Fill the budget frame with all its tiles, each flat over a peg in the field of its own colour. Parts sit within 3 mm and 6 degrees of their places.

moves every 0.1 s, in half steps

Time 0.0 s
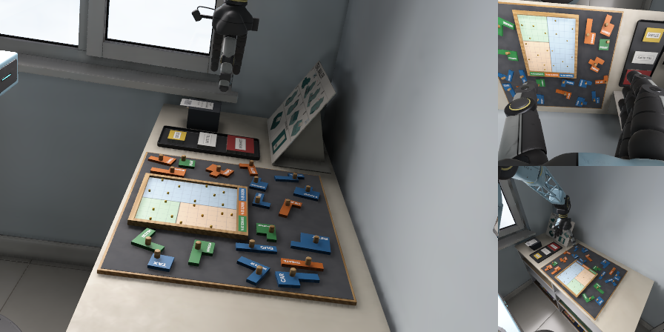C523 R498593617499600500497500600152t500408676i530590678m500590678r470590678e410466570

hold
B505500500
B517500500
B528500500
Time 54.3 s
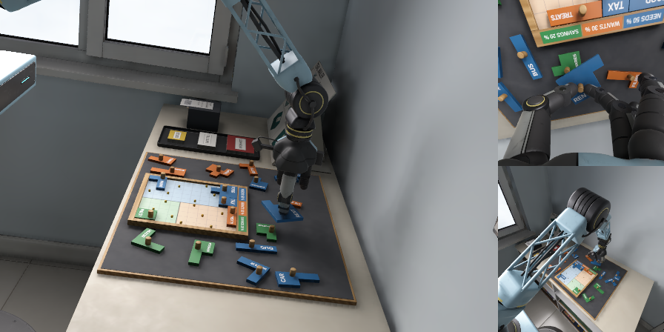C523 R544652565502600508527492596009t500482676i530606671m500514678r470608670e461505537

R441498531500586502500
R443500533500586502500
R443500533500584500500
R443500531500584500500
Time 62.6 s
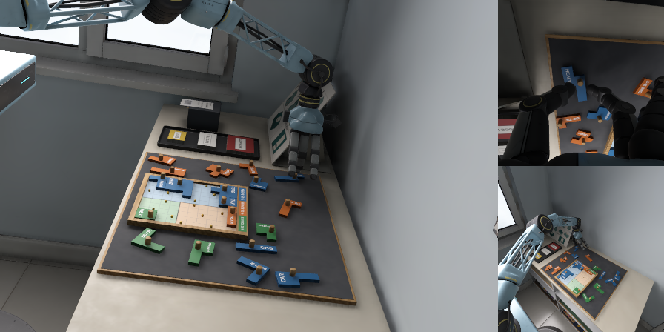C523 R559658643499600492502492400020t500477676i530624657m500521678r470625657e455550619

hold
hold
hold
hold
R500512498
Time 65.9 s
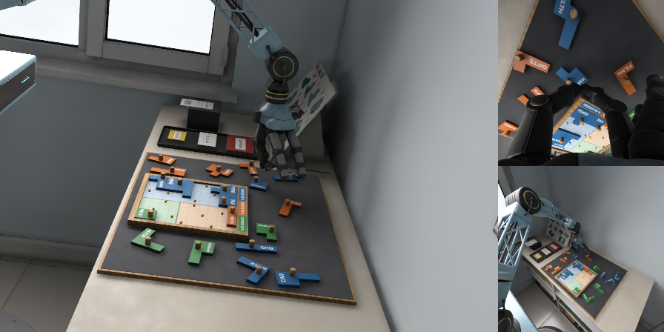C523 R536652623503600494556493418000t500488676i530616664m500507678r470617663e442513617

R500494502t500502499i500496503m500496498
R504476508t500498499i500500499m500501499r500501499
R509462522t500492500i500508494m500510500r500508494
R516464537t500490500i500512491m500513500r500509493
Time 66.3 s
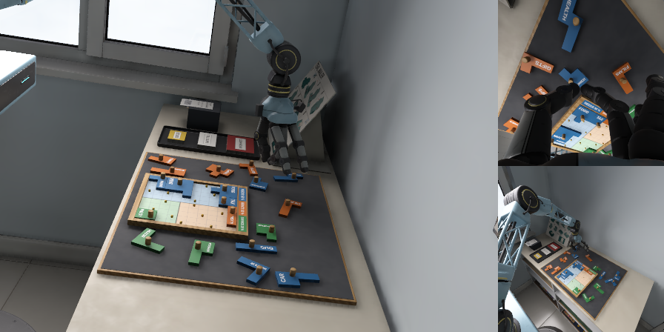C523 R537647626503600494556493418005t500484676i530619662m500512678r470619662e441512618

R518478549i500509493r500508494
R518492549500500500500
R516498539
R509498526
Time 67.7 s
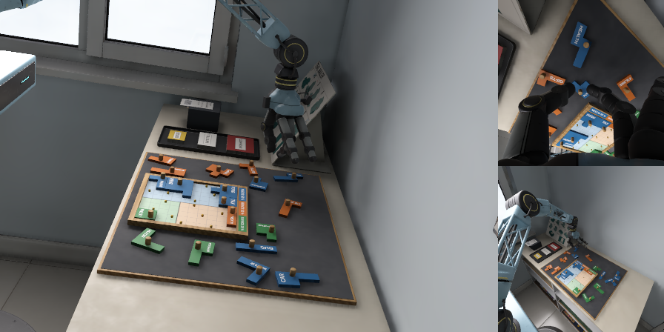C523 R542646636502600493552493415020t500477676i530625657m500521678r470625657e442518621

R549536520500544500500
R565546527500558500500
R567548525500560498500
R557538521500552498500
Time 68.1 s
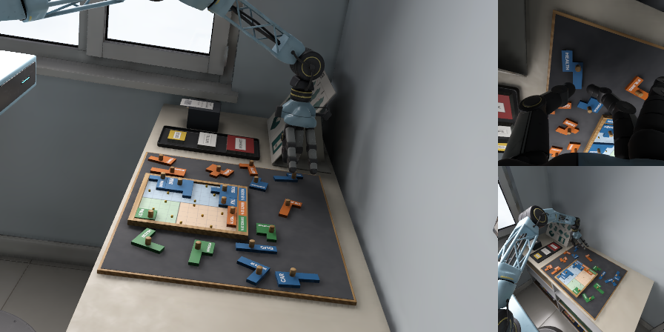C523 R554655641500600492517492402020t500477676i530625657m500521678r470625657e450537622

R541526514502536498500
R527518511502522498500
R514512503502510498500
R504504502502504500500
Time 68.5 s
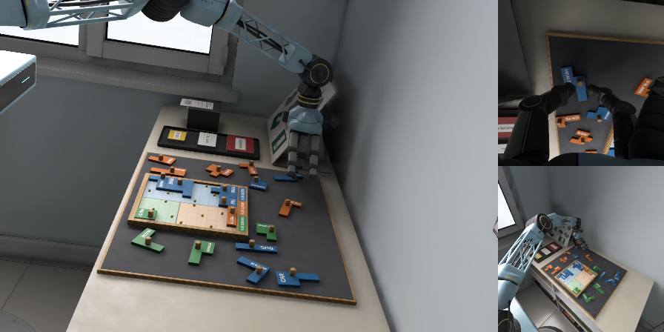C523 R559658643499600493503493400020t500477676i530625657m500521678r470625657e455548620

hold
R500500498500500500500
hold
hold
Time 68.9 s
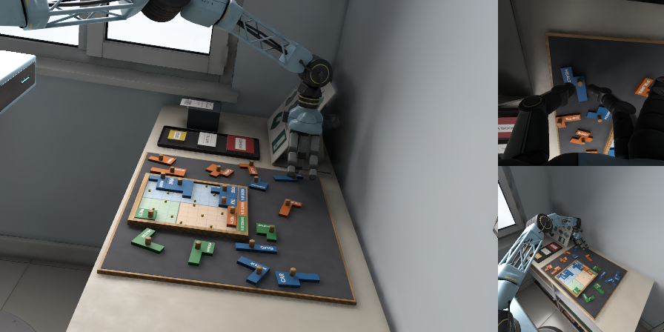C523 R559658643499600493502493400020t500477676i530625657m500521678r470625657e455549619

hold
R500512500
R500524502
R500530500
R500522500t500502500m500498500
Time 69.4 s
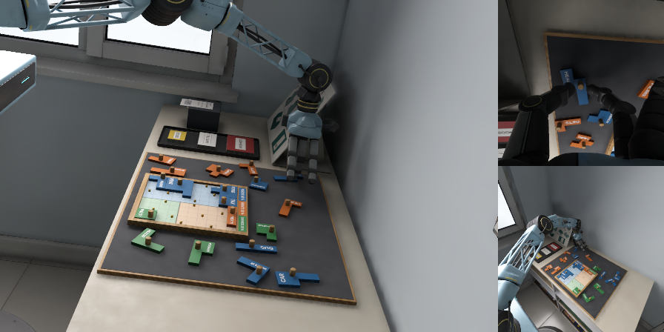C523 R559662643499600493503493400020t500477676i530625657m500521678r470625657e455551619

R500512498500500498500t500505500m500495500
R500508500
Rt500505500m500495500
Rt500505500m500495500
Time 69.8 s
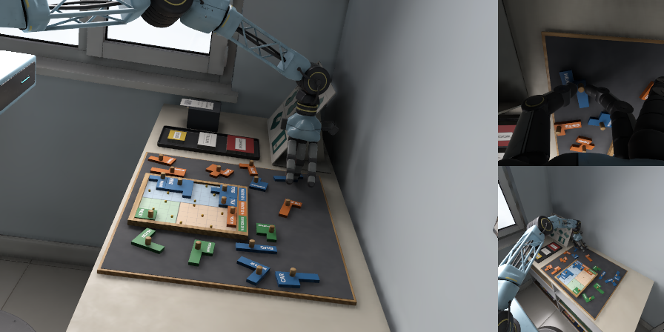C523 R559664643500600493503493400012t500482676i530625657m500517678r470625657e455552620

Rt500505500m500500499
Rt500501500m500497499
R500498498t500503498i500497502m500493497r500497503
R500490498i500494505m500492497r500494506
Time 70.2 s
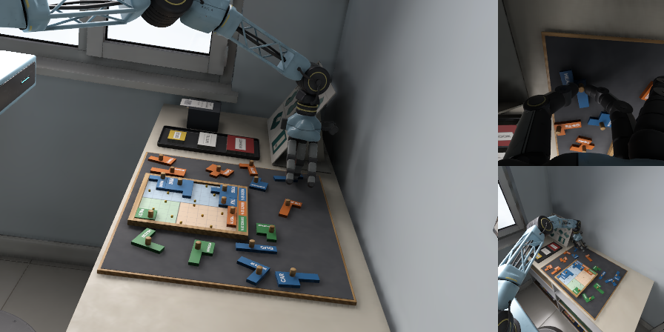C523 R559664643500600493502493400009t500483676i530622659m500515678r470624658e455552620

R500476498i500493506r500492507
R498462498t500504499i500492506m500493498r500493506
R490454492498494500500i500492506r500495504
R477454481498486500500
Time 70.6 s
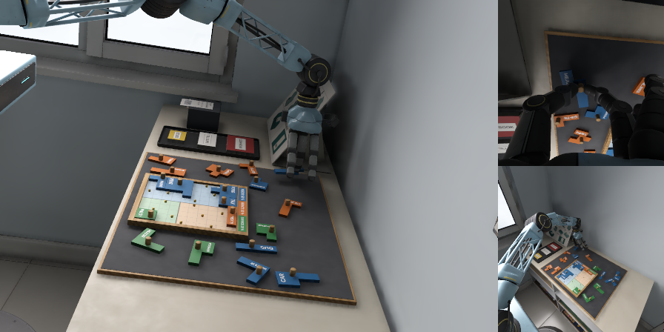C523 R558657642500600492505492400009t500483676i530613666m500515678r470616665e454546620

R458462466500472502500i500494504m500494498e465418514
R442476449500460502500
R427490437500450502500
R417496432500444502500i500496502r500499501
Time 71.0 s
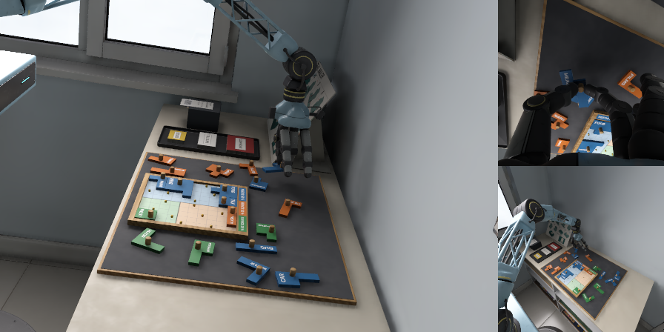C523 R546653632502600493534493406009t500483676i530608669m500515678r470615665e446528622

R408498422498440502500
R402498414498434500500
R398498411500430502500
R396498407500428502500
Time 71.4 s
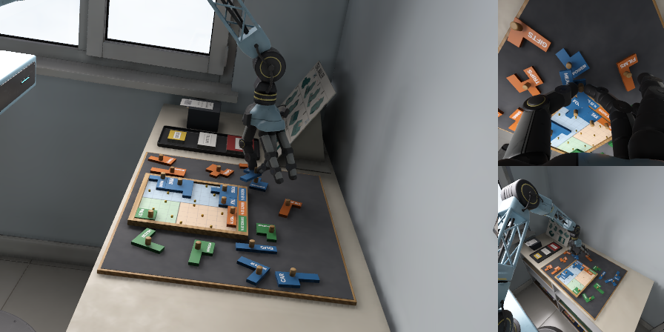C523 R526652615505600495573493432009t500483676i530605671m500515678r470613667e440506613

R398500411500430502500
R404500418498436502500
R419500430498446504500
R435504443500456504500
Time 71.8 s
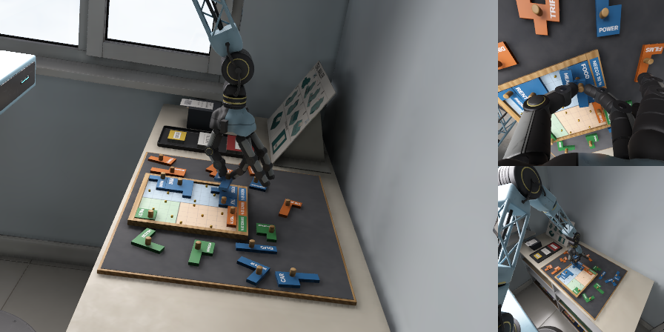C523 R508652599506600497595493468009t500483676i530605671m500515678r470613667e437490598

R454510458500468502500
R471516473500480502500
R483518487500490502500
R494512494500496502500
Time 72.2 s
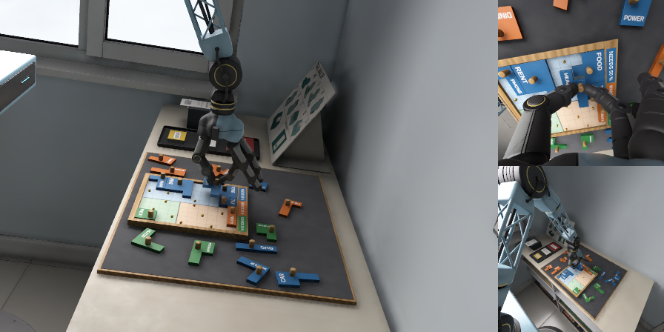C523 R502655594506600499598494481009t500483676i530605671m500515678r470613667e438487590

R498506496
hold
hold
hold
hold
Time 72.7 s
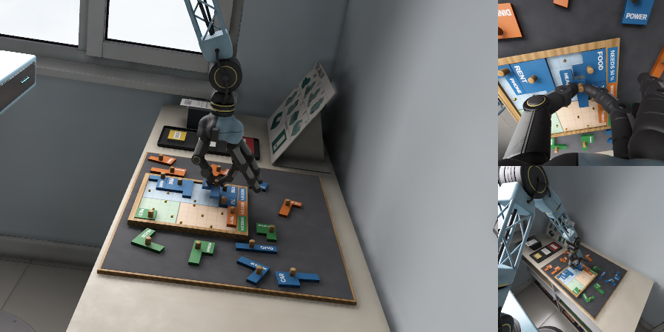C523 R502656594505600498598495481009t500483676i530605671m500515678r470613667e439487590

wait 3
R498506500500498500500
R498514502498496500500
R500518502
R500514502
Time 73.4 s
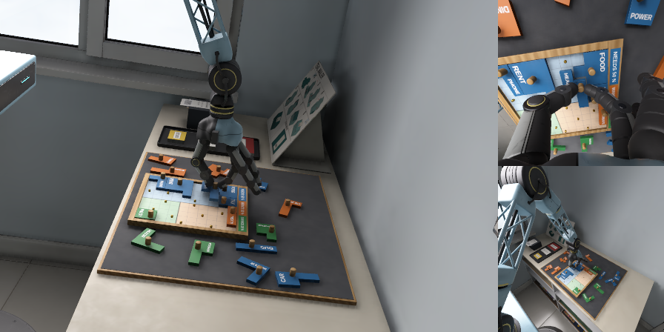C523 R502658594505600498598495483009t500483676i530605671m500515678r470613667e440489591

R500510498
R500510498
R502510500
R502508502t500503499m500496499
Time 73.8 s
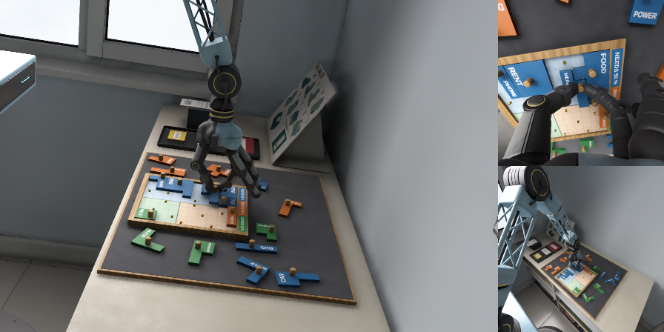C523 R502660594505600498598495483009t500483676i530605671m500515678r470613667e441490591

R502504500t500501500m500499500
R500504500t500499500m500501500r500501500
R500502500
Rt500499500
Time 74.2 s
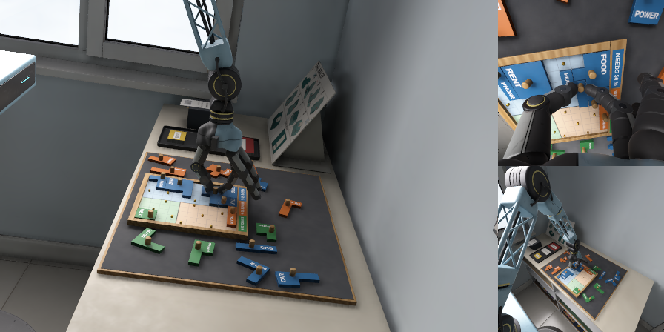C523 R502661594505600498598495483011t500482676i530605671m500516678r470613667e442491591

Rt500498500m500501500
Rt500496500m500503500r500499501
Rt500496500m500504500
Ri500503498r500502499
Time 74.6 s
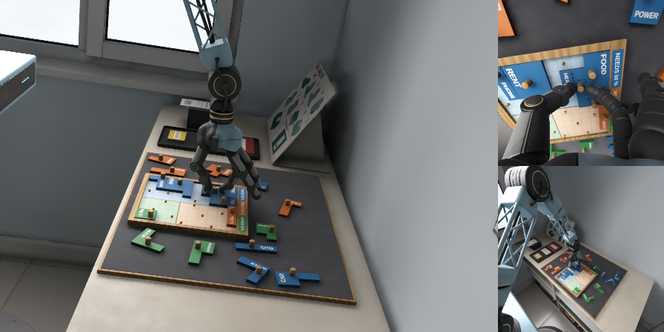C523 R502661594505600498598495483017t500479676i530605671m500519678r470613667e442491591

hold
R500492500
R500484500
R500474500i500507496r500505496
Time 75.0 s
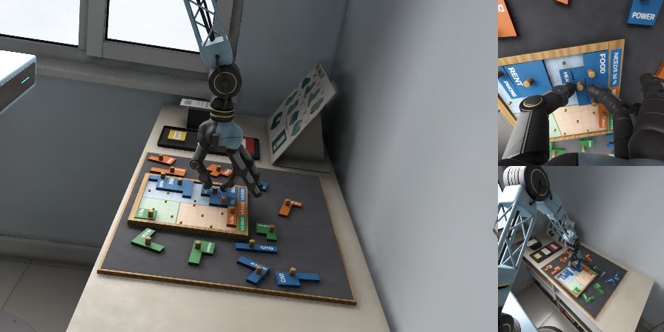C523 R502659594505600498598495483020t500478676i530608669m500521679r470614666e441490591

R500468500i500510493r500506495
R506470508500498500500i500512492
R515478517500494500500i500509493r500505496
R532490535500488500500i500506495r500505496
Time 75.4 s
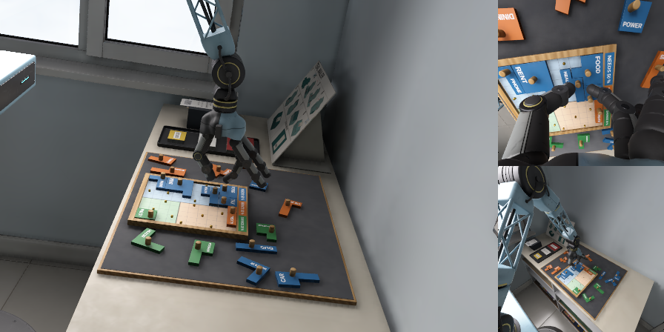C523 R504654597505600498599494486020t500478676i530621660m500521679r470618663e438487591

R547496554500482500500i500504497r500505496
R561500573500476500500r500505495
R572500587500472498500r500505496
R574500589502472498500
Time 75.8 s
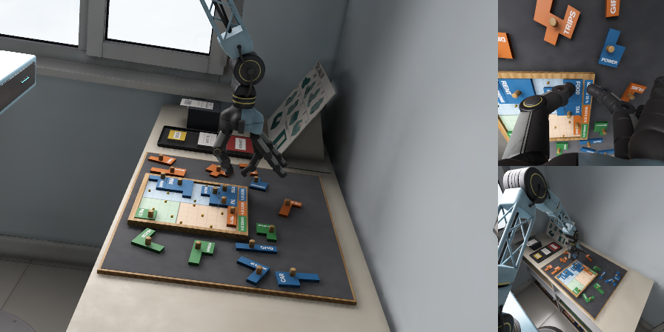C523 R517654612506600499600494503020t500478676i530625657m500521679r470621660e441493596

R570500583502472498500
R559508565502478498500r500504496
R544518552502482498500
R530522535502488498500
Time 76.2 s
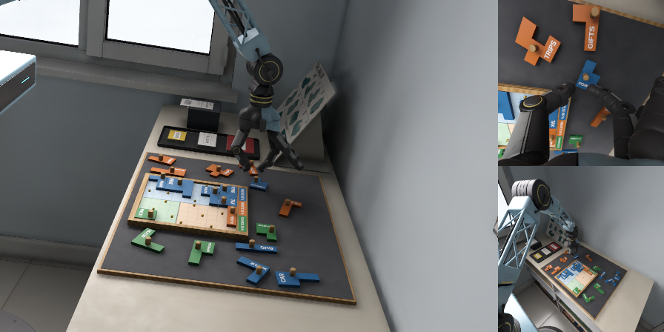C523 R528656625506600500598494518020t500478676i530625657m500521679r470622660e446503600

R519518521r500504496
R508512510500498500500
hold
hold
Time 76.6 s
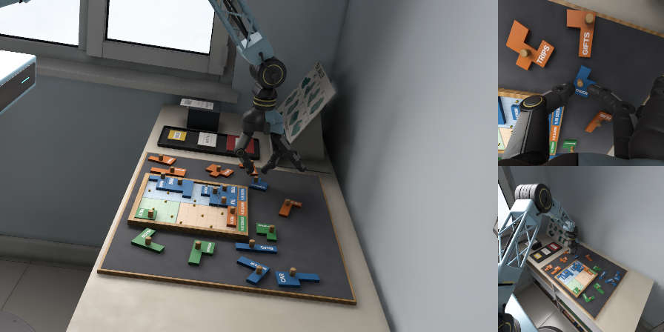C523 R530658627506600500598494519020t500478676i530625657m500521679r470622660e448506601

R500500498
R500500500
hold
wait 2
R500512498
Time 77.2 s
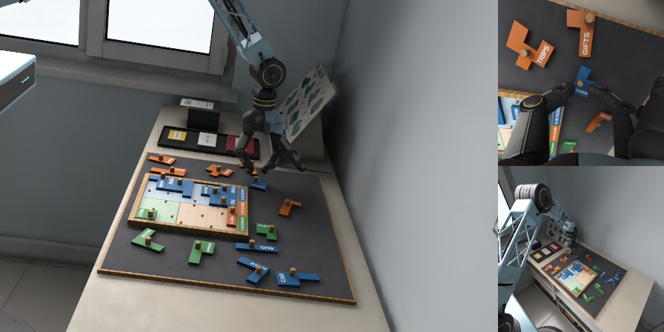C523 R530658627506600500598494519020t500478676i530625657m500521679r470622660e448506601

R500524498502498498500
R500530498
R500524500t500503500m500497500r500503497
R500514500t500506500m500494500
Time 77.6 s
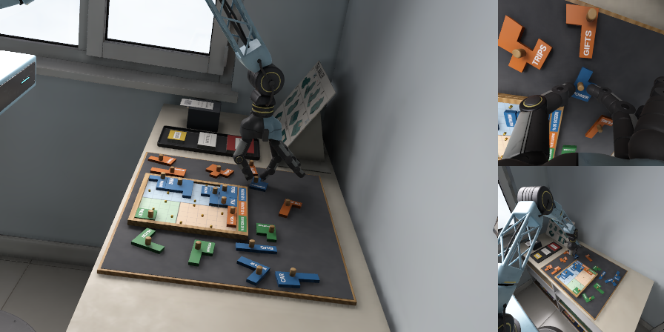C523 R530663627507600501598493520019t500478676i530625657m500520679r470622660e450509601

R500508500
Rt500506500m500494500
Rt500503500m500497500
Rt500503498i500498501m500494497r500503497
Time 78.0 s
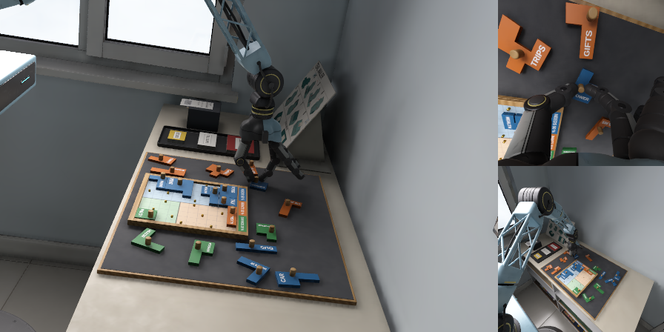C523 R530664627507600501598493520010t500483677i530624657m500516679r470621661e451510601

R500500500t500504498i500495504m500492496r500499501
R500496500t500505498i500493506m500491497r500497502
R500488500i500492506r500496503
R500476500i500492506r500496503e488486507
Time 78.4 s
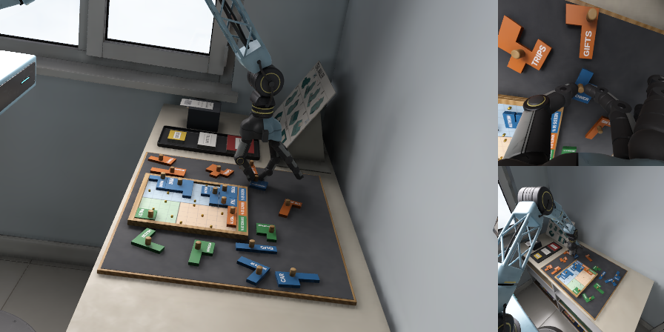C523 R530663627507600501598493520008t500483676i530616664m500515679r470617664e450509601

R498464498500502500500i500492506r500494505e482478505
R490454494500508500500i500492505r500494504e476466501
R477452483500516500500i500493504r500497502
R456462468500530500500
